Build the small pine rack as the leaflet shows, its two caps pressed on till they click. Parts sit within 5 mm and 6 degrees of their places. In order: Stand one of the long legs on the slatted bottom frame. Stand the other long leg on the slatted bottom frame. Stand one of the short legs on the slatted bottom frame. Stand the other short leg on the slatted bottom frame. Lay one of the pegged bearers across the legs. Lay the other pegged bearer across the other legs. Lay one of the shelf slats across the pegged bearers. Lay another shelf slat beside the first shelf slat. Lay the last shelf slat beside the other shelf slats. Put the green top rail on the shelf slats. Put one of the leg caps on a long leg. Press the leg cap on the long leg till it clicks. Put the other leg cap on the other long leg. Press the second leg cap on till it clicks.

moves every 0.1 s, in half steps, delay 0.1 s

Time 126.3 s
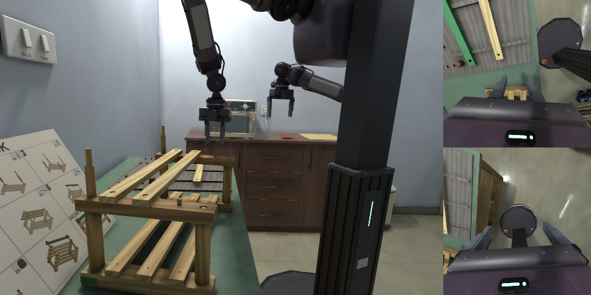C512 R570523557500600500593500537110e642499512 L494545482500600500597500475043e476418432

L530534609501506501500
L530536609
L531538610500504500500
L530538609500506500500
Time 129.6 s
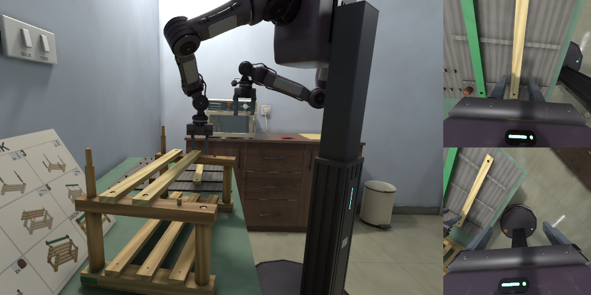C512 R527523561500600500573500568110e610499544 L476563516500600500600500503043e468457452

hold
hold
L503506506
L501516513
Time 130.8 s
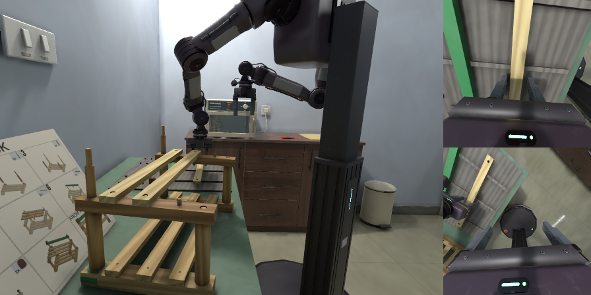C512 R527523561500600500573500568110e611499545 L476580530501600499600499503043e474468470

L501518516
L503512511
hold
L503500500
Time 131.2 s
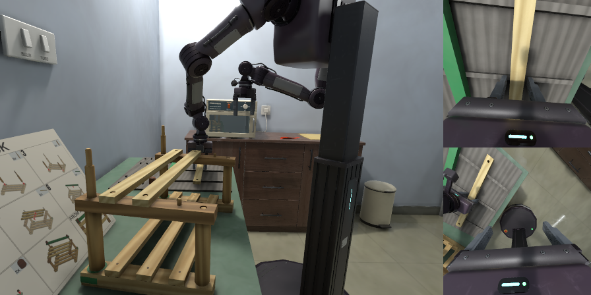C512 R527523561500600500573500568110e611499545 L476586535500600500600500503043e476470475

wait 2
L503498500
L503498500500500500460
L503498500500500500460
L503498500500500500460
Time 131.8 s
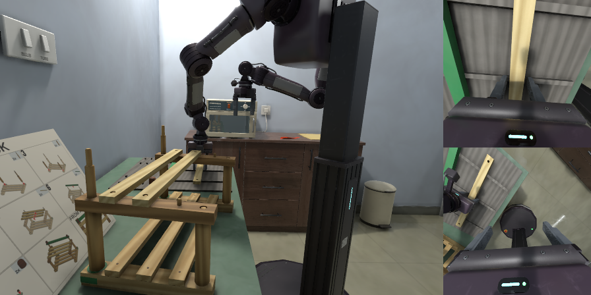C512 R527523561500600500573500568110e611499545 L476586535500600500600500503043e477470476

hold
L503498500501500501461
hold
hold
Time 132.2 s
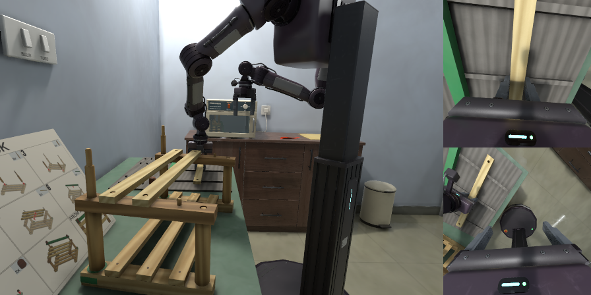C512 R527523561500600500573500568110e611499545 L476586535500600500600500503029e476470475

L501492499500500500500
L501484499
L500474500
L503464500
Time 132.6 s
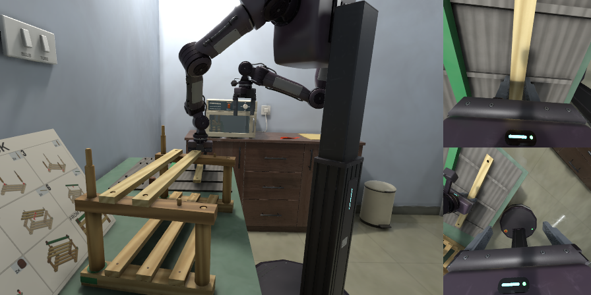C512 R527523561500600500573500568110e611499545 L476584534500600500600500503029e476470475

L503448494
L504434487
L504424473500502500500
L506418463
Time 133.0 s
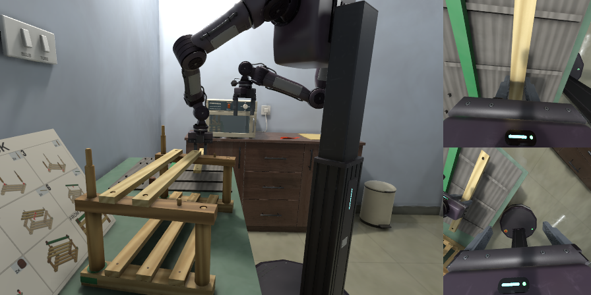C512 R527523561500600500573500568110e611499545 L476574533500600500600500503029e472465469

L506410449499502499500
L507406436
L508406426500502500500
L511408421500504500500
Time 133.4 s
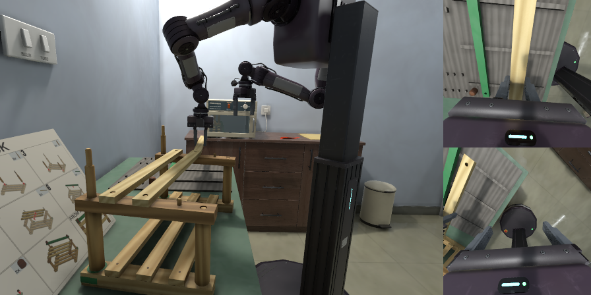C512 R527523561500600500573500568110e611499544 L476555522500600500600500501029e467455455

L513414414
L511422407499504499500
L510432400
L511440395499504499500
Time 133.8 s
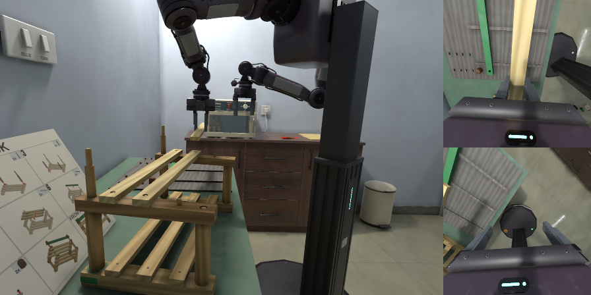C512 R527523561500600500573500568110e611499544 L478534501500600501600500498029e468442435

L514452390
L513462385500504500500
L513474383500504500500
L514484381499504499500e589408431
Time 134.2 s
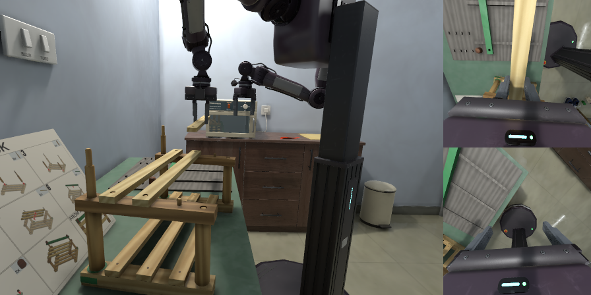C512 R527523561500600500573500568110e611499544 L480525476500600501600500495029e480423413

L513494380e590416449
L513502380500504500500e588422466
L513510380e576430480
L513516380499504501500e561444490
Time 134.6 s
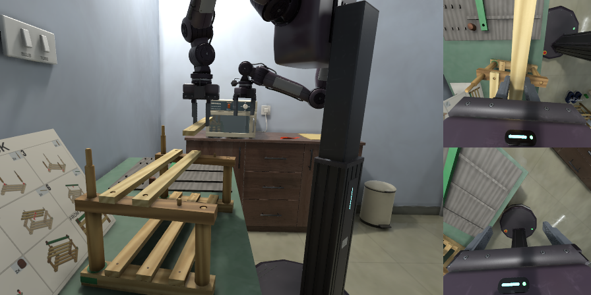C512 R527523561500600500573500568110e610499544 L483524453501600500600499492029e499403402

L513520380499504501500e545460497
L513524380500504500500e533472499
L513524380500504500500e520484500
L513524383499504501500e511494500
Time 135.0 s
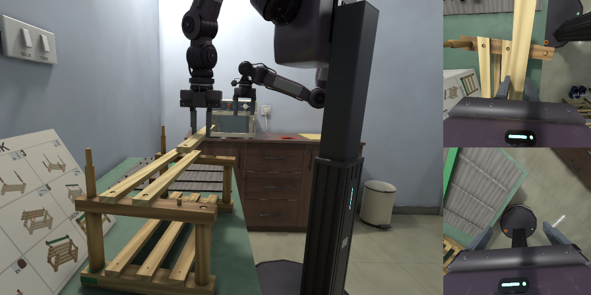C512 R527523561500600500573500568110e610499544 L485530423501600500599499489029e510393400

L513526391499504501500e497504500
L511528407500504500500e472506508
L510526428e455510514
L507524448e456516513
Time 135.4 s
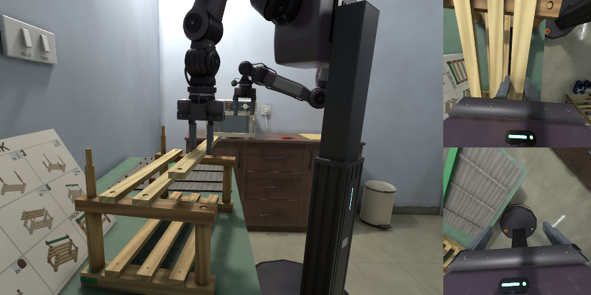C512 R527523561500600500573500568110e610499544 L487536401500600500599500486029e509393401

L504520470499502501500e466518508
L504516487e475516506
L504508496
hold
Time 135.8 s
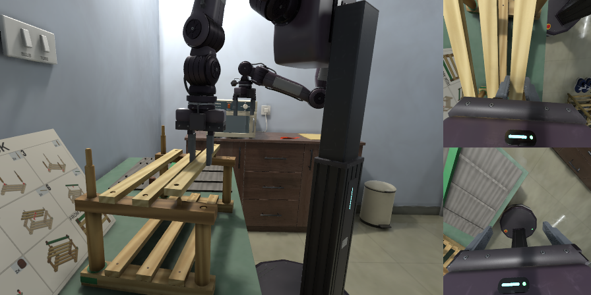C512 R527523561500600500573500568110e610499544 L488541395500600500599500485029e502396403

hold
hold
L503502500
L504506501e483508506
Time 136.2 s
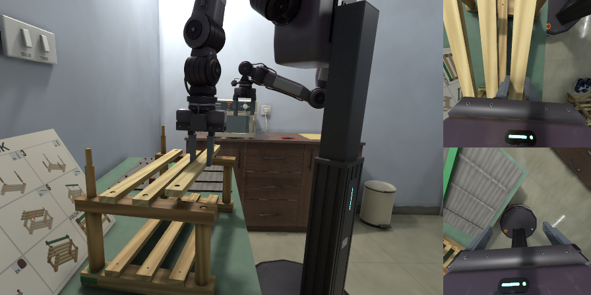C512 R527523561500600500573500568110e610499544 L488541395500600500599500485029e501397403

L504508501500498500500e477510508
L506510500e482510507
L506512500e483512506
L504514499e479516507
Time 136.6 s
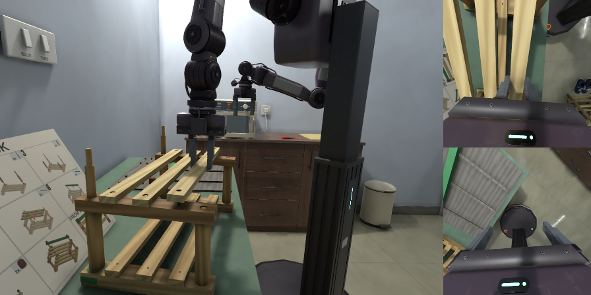C512 R527523561500600500573500568110e610499544 L488543395500600500599500486029e498398404

R503498500 L503516500e479516507
L501516501e480520506
L503508500
L503502500
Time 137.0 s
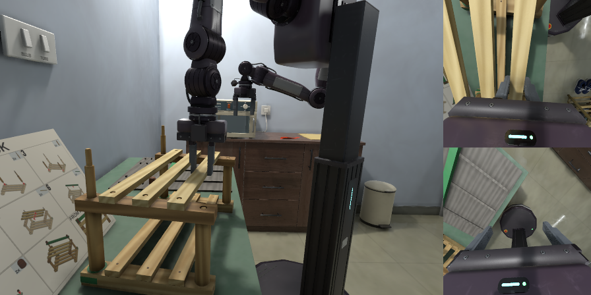C512 R527523561500600500573500568110e610499544 L488547395500600500599500486029e493402406

hold
hold
L503498500
hold
hold
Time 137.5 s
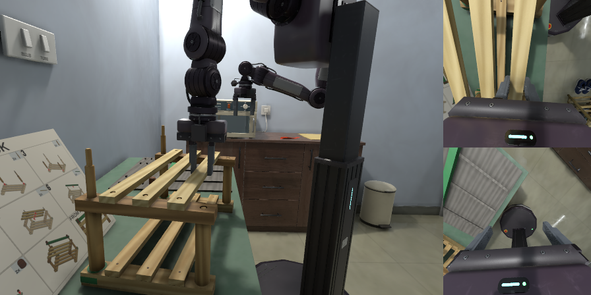C512 R527523561500600500573500568110e610499544 L488547395500600500599500486029e493402406

hold
L503500500500500500512
hold
hold
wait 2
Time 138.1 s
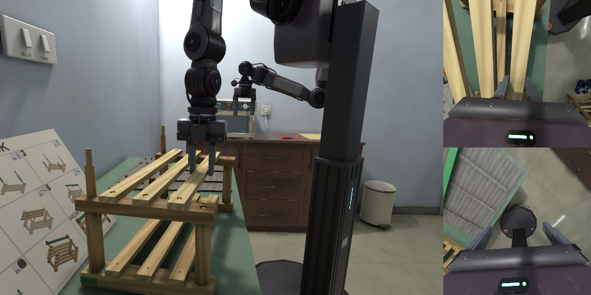C512 R527523561500600500573500568110e610499544 L488547395500600500599500486035e493402406

hold
L503496500
L503492500
L503484500
L503472500
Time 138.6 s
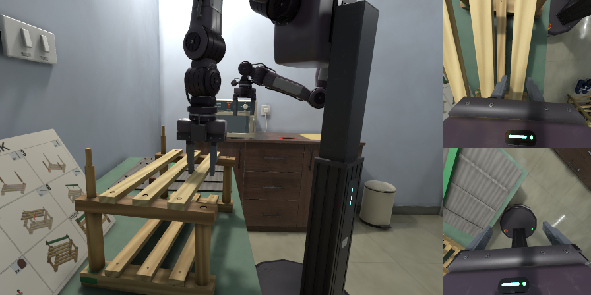C512 R527523561500600500573500568110e610499544 L488546395500600500599500486041e493402406

L504462504
L504456516
L503454534
L504458555500498500500
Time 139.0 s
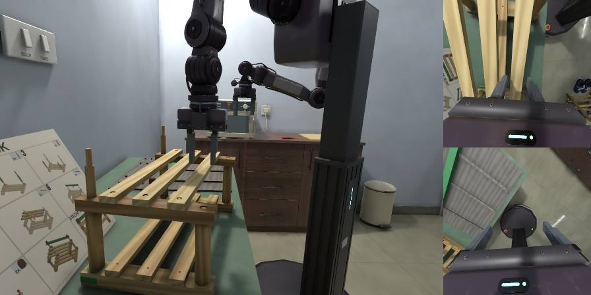C512 R527523561500600500573500568110e610499544 L489540396500600500599500486041e497394407

L501466578500496500500e521470504
L499474598500494500500
L494482613
L492492619500496500500
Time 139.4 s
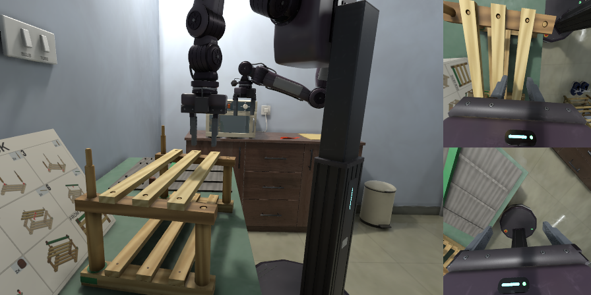C512 R527523561500600500573500568110e610499544 L488531413500600500599500489041e501387408

L486502622500494500500
L480510622501494501500e463560492
L477518619501494501500e453576493
L472524616500496500500
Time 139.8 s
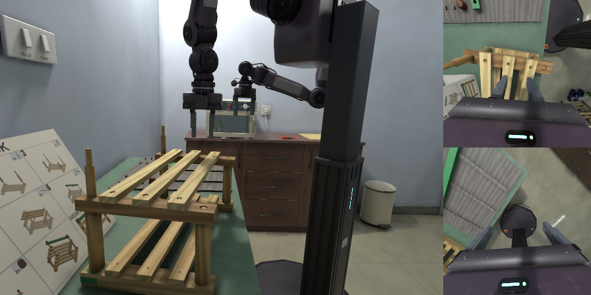C512 R527523561500600500573500568110e610499545 L485531440500600500600500493041e496394408

L466528613500496500500
L463534613500494500500
L460538610500494500500
L456540606500496500500
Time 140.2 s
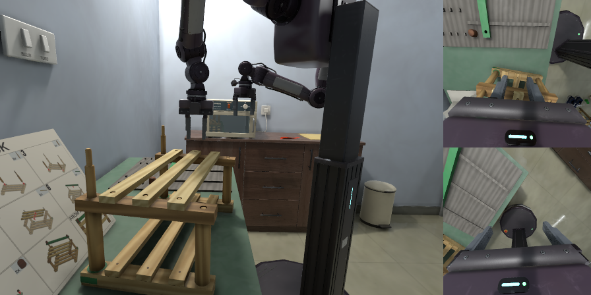C512 R527523561500600500573500568110e610498544 L478537462500600500600500496041e482416411

L452542605500496500500
L449544602501496501500
L445546598500496503500
L442546595499496501500
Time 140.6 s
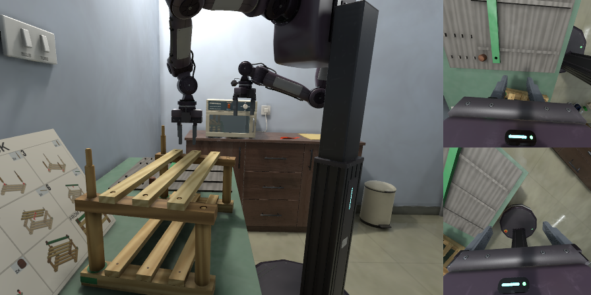C512 R527523561500600500573500568110e611498544 L466548488501600500600499500041e473439425

L441544591500496500500e480562593
L443540579501496501500
L449534565500496503500
L462528550
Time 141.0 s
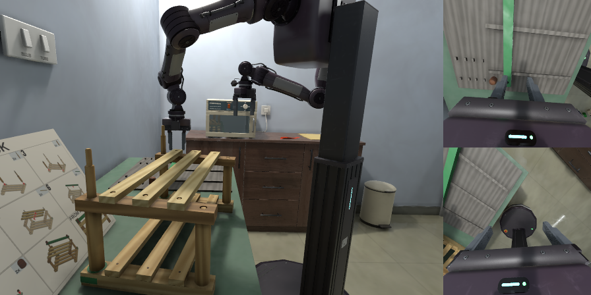C512 R527523561500600500573500568110e611499544 L452558508501600500600499503041e468453445

L472518534501498501500
L487506516
hold
hold
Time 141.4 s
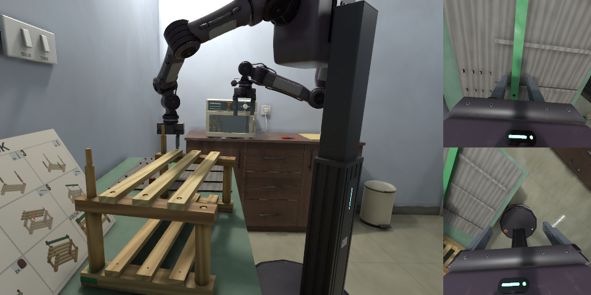C512 R527523561500600500573500568110e611499545 L445563516501600500600499505041e468458455

hold
L501506504
L501516513
L501530524
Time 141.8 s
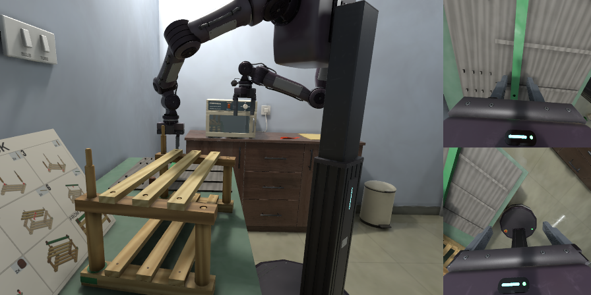C512 R527523561500600500573500568110e611499544 L445563516500600500600500505041e468458455

L500542534
L499550541
L499554544
L500550540
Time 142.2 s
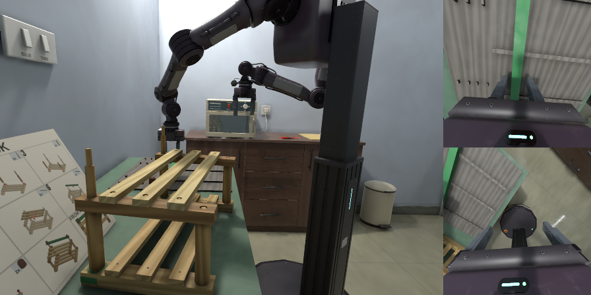C512 R527523561500600500573500568110e611499544 L445571522501600500600499505041e471463465

L501544533
L501534527
L501528521
L501518516
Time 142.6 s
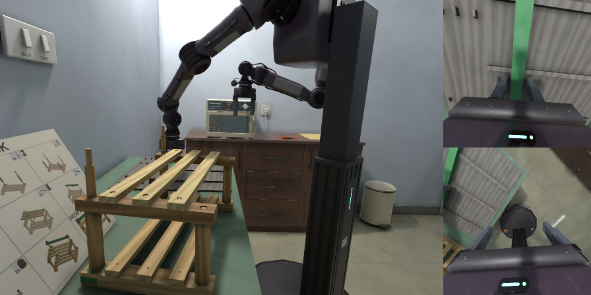C512 R527523561500600500573500568110e611499545 L444582530501600500600499505041e476468480

L501510510
L501504504
hold
hold
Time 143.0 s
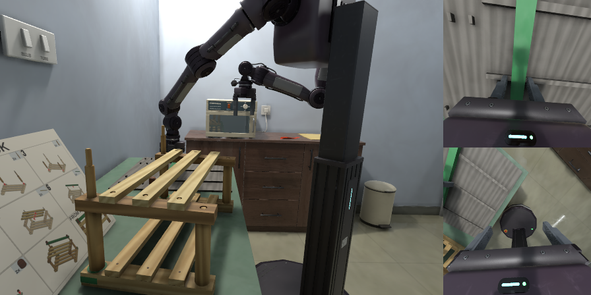C512 R527523561500600500573500568110e611499545 L444586534500600500600500505041e480470487

hold
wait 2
L506496497
hold
hold
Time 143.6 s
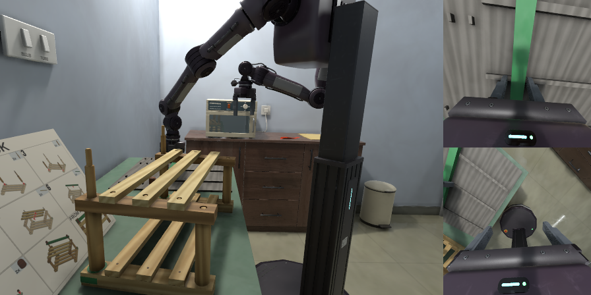C512 R527523561500600500573500568110e611499545 L444586534500600500600500505041e480470487

hold
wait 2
L504496499500500500460
hold
hold
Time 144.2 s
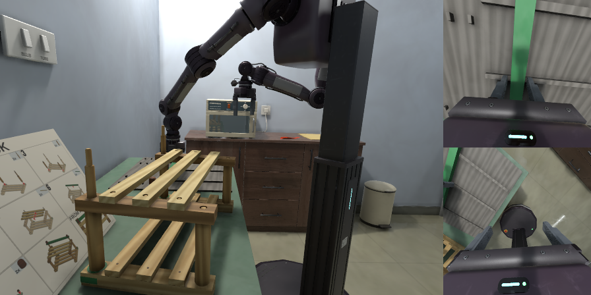C512 R527523561500600500573500568110e611499545 L444586533500600500600500505041e479470487

hold
hold
hold
L504494499
L504486499
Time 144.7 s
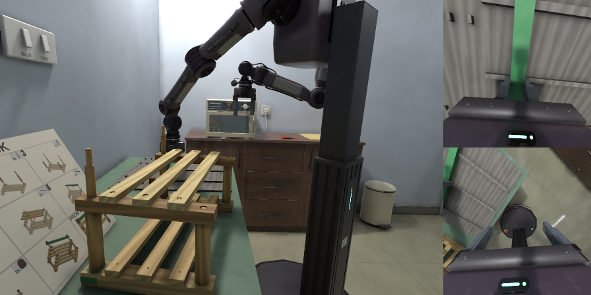C512 R527523561500600500573500568110e611499545 L444586533500600500600500505027e479470487

L504476499
L503466497
L501456493
L496448482
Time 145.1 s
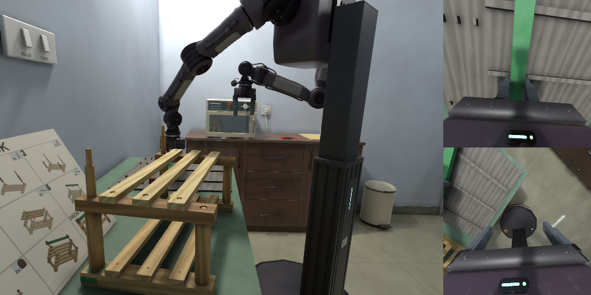C512 R527523561500600500573500568110e611499545 L444582533500600500600500505027e477468482

L492444466
L486444446500502500500
L482442428500504500500
L477440409500504500500
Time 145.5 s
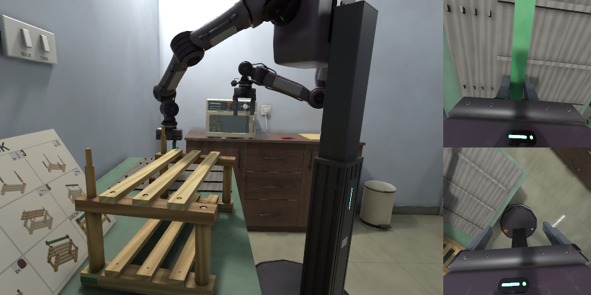C512 R527523561500600500573500568110e611499544 L442571526500600500600500504027e470463469

L476438400500504500500
L479434397499504499500
L483430398499504499500
L487430400500504500500
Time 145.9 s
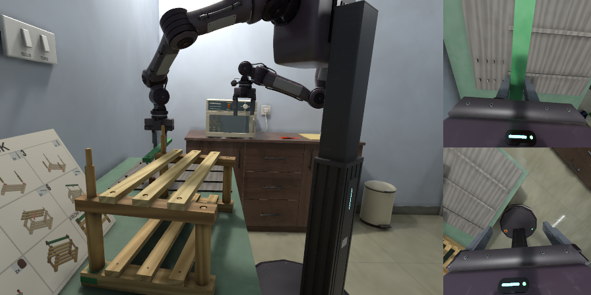C512 R527523561500600500573500568110e611499544 L435555502500600500600500501027e467452447

L490430400500504500500
L494430398499504499500
L497430395500504500500
L500430395500504500500
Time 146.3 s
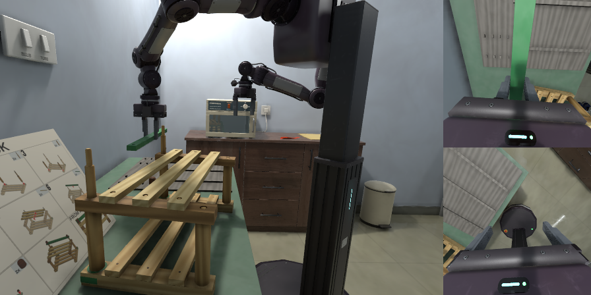C512 R527523561500600500573500568110e611499544 L433540480500600500600500498027e470438428

L503432395500504500500
L506436395499504499500
L511440393499504499500
L514444390500504500500
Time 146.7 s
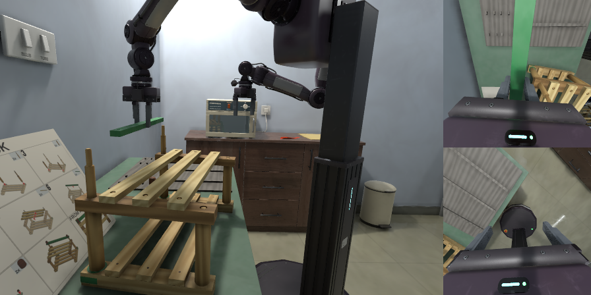C512 R527523561500600500573500568110e611499544 L433526456500600500600500494027e479422414

L518448388500504500500
L524456385500504500500
L527466385500506500500e557448475
L533478385500506500500e551460480
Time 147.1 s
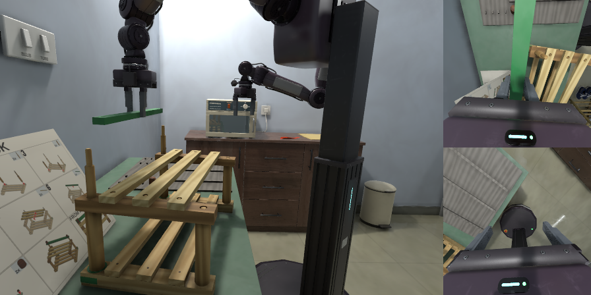C512 R527523561500600500573500568110e611499544 L436517434500600500600500491027e492406405

L534490390500504500500e541468487
L535504397e530478493
L533516417499502501500e516490496
L527522439499504501500e506500497
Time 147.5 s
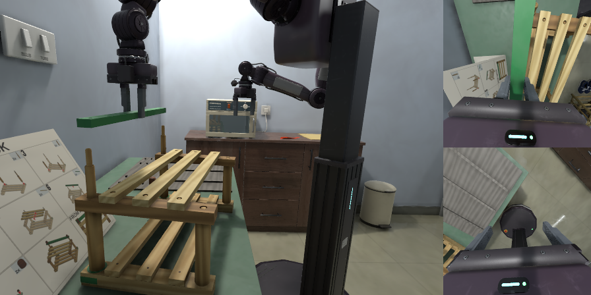C512 R527523561500600500573500568110e610499544 L443515410500600500599500488027e502398402

L518522462
L510522482
L506514494
L504504499
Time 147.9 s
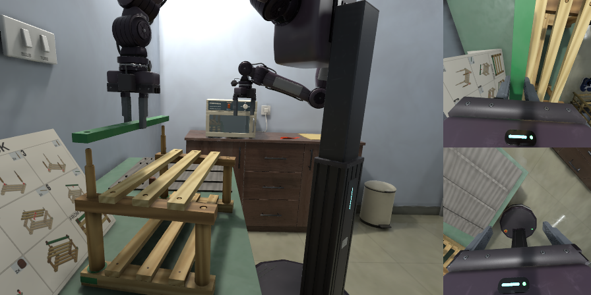C512 R527523561500600500573500568110e610499544 L447521401500600500599500486027e503398401

L504498499500500500500
hold
hold
L503500500
L501504501
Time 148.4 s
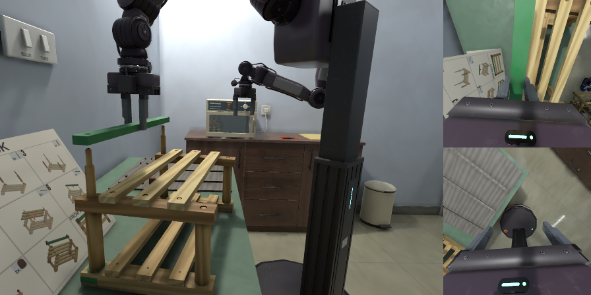C512 R527523561500600500573500568110e610499544 L447521400500600500599500486027e503399401

L501506501
L503508500
L503510500
L504512501
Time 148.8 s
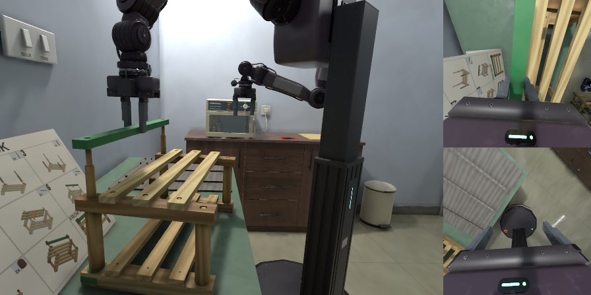C512 R527523561500600500573500568110e610499544 L447523400500600500599500486027e502400402

L504516501
L503520500
L501522499
L503520500
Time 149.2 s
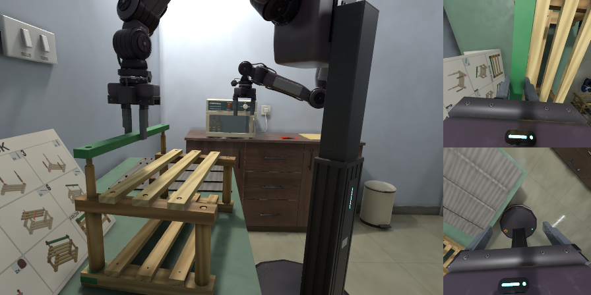C512 R527523561500600500573500568110e610499544 L447527401500600500599500486027e500402402

L503516500
L503514500
hold
hold
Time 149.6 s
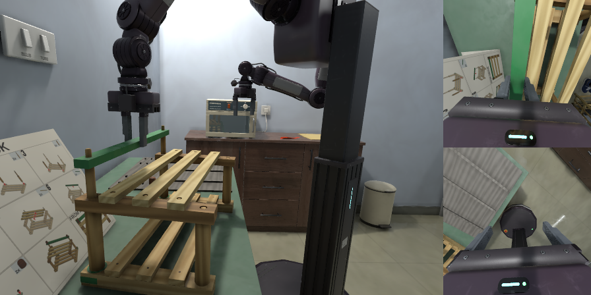C512 R527523561500600500573500568110e610499544 L447532401500600500599500486027e497404402

hold
L503500500500500500514
hold
hold
hold
